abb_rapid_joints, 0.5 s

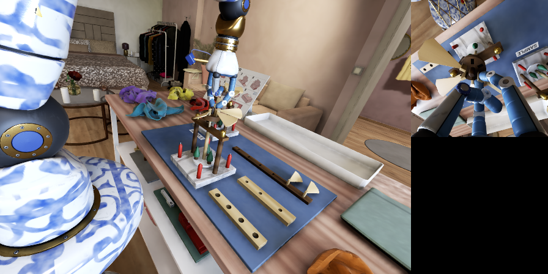R joints -15 14 -3 99 2 67 -21, 475 96 237, -1 1 -100, 84 54 0, 14, tips 0 27 99, 8 4 147, -8 4 147. Torso joints 527. Base. Camera 129 -324 408, 54 70 -47, 82 -55 14
MoveAbsJ [-15.5,14.2,-3.5,99.5,1.8,66.9,-21.5], vmax, fine, tool0;
g_MoveTo 13.7;
Set_thumb [0.0,26.9,99.4];
Set_index [8.1,3.7,147.0];
Set_middle [-8.0,3.6,147.0];
Set_torso [526.8];
Set_base [0.0,0.0,0.0];

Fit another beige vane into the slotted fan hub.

MoveAbsJ [-16.9,16.1,-3.4,98.0,-0.5,68.6,-19.1], vmax, fine, tool0;
g_MoveTo 11.4;
Set_thumb [0.0,27.5,99.7];
Set_index [-6.0,2.4,140.2];
Set_middle [6.8,2.8,139.9];
